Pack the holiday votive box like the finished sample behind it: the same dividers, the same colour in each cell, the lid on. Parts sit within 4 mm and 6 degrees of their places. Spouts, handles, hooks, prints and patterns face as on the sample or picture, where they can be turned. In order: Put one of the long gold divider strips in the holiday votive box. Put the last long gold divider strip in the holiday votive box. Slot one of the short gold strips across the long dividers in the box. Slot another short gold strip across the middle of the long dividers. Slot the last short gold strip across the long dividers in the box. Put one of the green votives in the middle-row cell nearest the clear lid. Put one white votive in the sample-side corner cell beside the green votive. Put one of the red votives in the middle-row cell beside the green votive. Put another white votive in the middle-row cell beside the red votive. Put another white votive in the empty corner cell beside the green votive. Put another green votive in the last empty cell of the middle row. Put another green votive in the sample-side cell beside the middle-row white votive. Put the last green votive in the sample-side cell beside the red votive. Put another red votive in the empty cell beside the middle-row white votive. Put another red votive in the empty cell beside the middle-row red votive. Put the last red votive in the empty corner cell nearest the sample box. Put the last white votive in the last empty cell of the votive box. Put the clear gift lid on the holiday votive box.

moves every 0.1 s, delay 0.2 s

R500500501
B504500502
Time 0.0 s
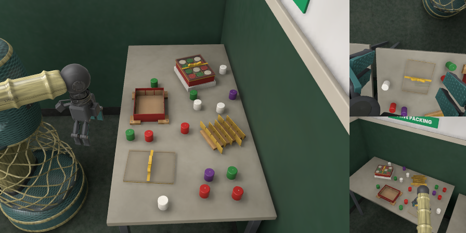C545 R426696420499600500518500598112e316638370

B514500506
B527500511
R504502500 B540501516
B550501520
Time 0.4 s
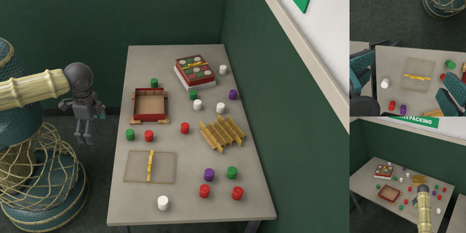C545 R430696421500600500516500599112e320638370

B557501522
B561501524
R501500501 B561501525
B558501523
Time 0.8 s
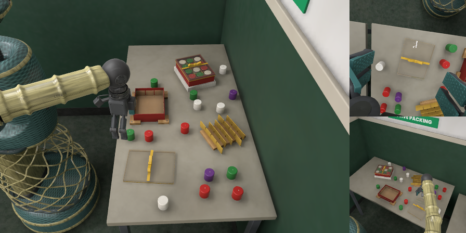C545 R459696428500600500510500599112e349638370

B551501521
B541501517
R497498500 B530501512
B516500505
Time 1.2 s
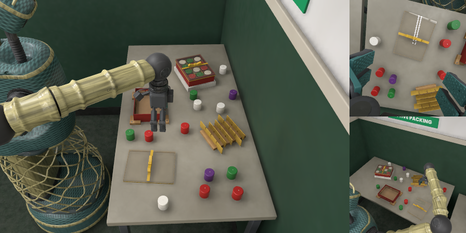C545 R486697436499600500504500600112e383638372

hold
hold
hold
hold
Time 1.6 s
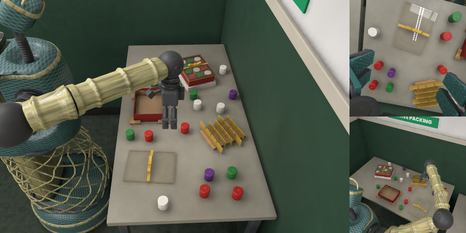C545 R495696439499600500502500600112e395638373

hold
hold
hold
hold
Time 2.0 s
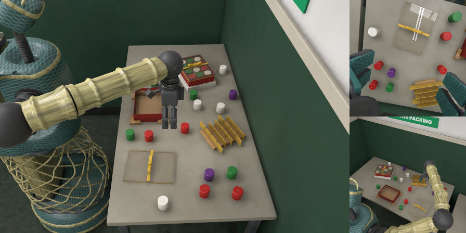C545 R496696439499600500502500600112e395638373

hold
R501500501500499500460
R506504506500495500460
R513510511500490499460
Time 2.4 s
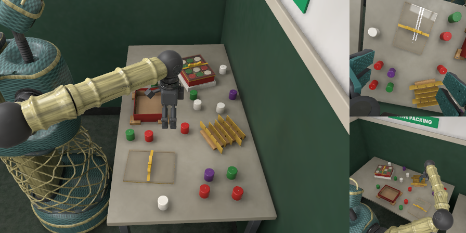C545 R495696439499600500502500600112e394638373

R520515514500485499460
R523516516500482500460
R523516518499482500463e528508512
R523517518500482499500
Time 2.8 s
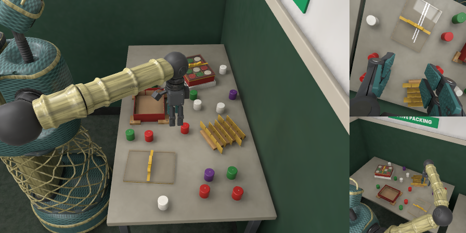C545 R500700443500600500488500599057e400639375

R523517518500481499500
R523517517500481500500
R523517518500482500500
R523517518500482499500
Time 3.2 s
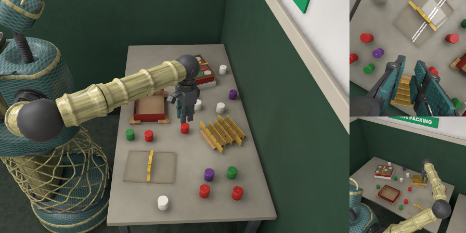C545 R512709451500600500457500590020e412642381

R523516517500482499500e525513512
R523516517500481499500
R524517517500481500500
R523517518500482500500
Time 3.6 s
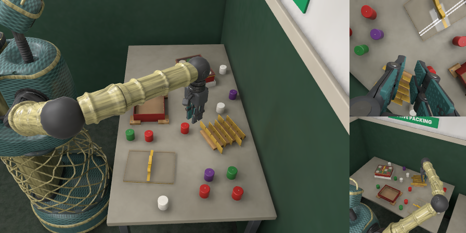C545 R522716459500600500434500575020e423646387

R523517518500482499500
R523517518500481499500
R523517517500481499500e523517515
R524517518500482499500e523518516
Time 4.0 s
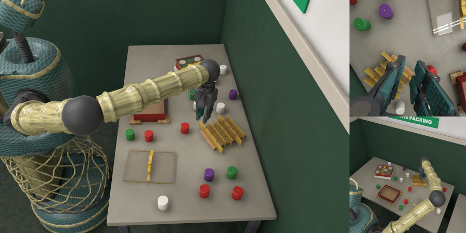C545 R532723467500600500416500554020e434652395

R523517517500482500500e522517518
R523516518500482500500e521516519
R523517518500482499500
R523517517500481499500
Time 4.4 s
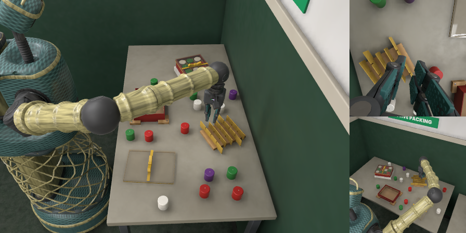C545 R542731474499600500404499528020e444659403

R523517518500481499500
R523517518500482499500
R523517517500482500500
R523517517500482500500e519522523
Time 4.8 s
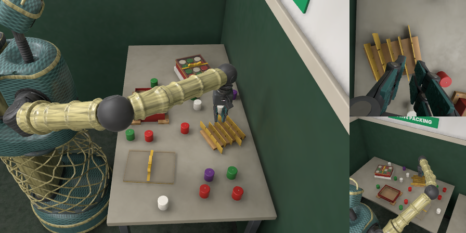C545 R551738481500600500400500504020e453666412

R523518517500482499500e519523523
R523520517500482499500
R522521517500482499500
R519522515499484499500
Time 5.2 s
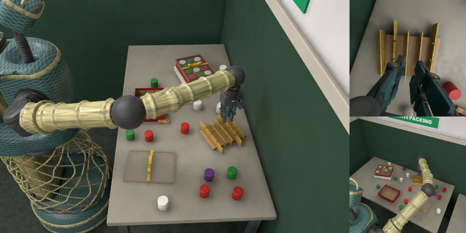C545 R561746488499600500403499477020e461675422

R512521509499490499500
R506517504500496499500
R502509501
hold
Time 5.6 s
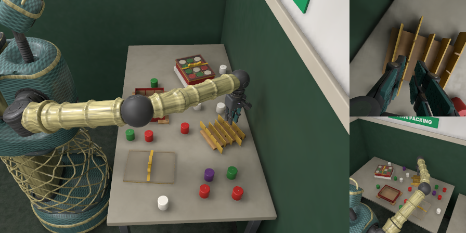C545 R569756495500600500411499455020e466683432

R499500501500500500500
hold
R499501500
R499509499
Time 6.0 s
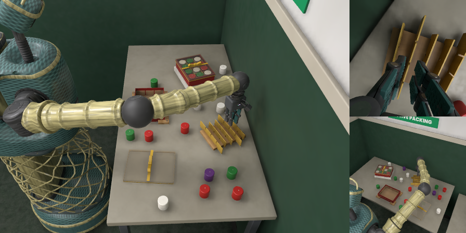C545 R570758495500600500411500455020e467684433

R498519499e502510495
R498525499500501500500e502512495
R499525499e502511497
R500520500e502510499
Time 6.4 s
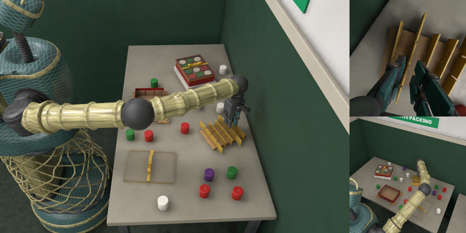C545 R569763495500600500411500455020e467686432

R500515501e502510499
R500508500e501505499
R500502500
hold
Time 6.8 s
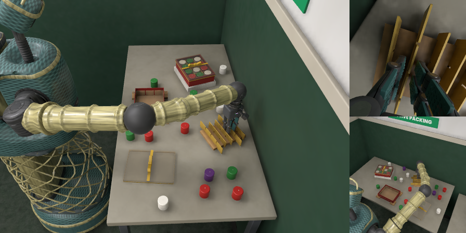C545 R569771494500600500410500456020e468691431

R500499501500500500480
R500500500
hold
hold
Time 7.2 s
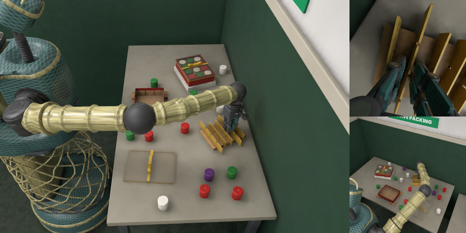C545 R569771494500600500410500456012e468691431

R500498500
R499489501
R497478502
R487469506500501500500
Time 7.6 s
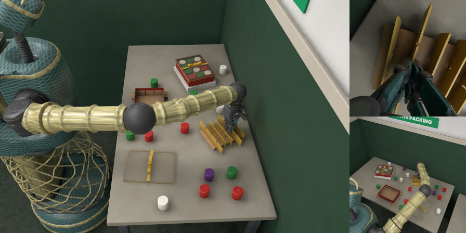C545 R569771494500600500410500456002e468691431

R475468511500503500500
R464473517500504500500e488475484
R455482522500506501500e487478483
R451490523500506501500e487477486
